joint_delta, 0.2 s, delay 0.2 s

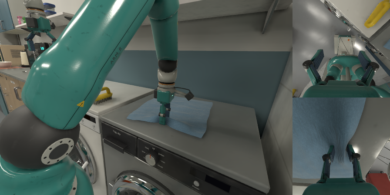R joints 33 15 111 -24 45 100, 378 -451 865, 2 -1 -100, -88 47 -2, 37. L joints -26 34 54 -18 101 24, 510 96 1130, 0 0 -100, 0 -100 0, 96. Torso joints 482. Camera -137 -368 1132, 95 -1 -32, 0 -100 2

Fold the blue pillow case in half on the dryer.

R498521467507515494481 L500502498500501500500
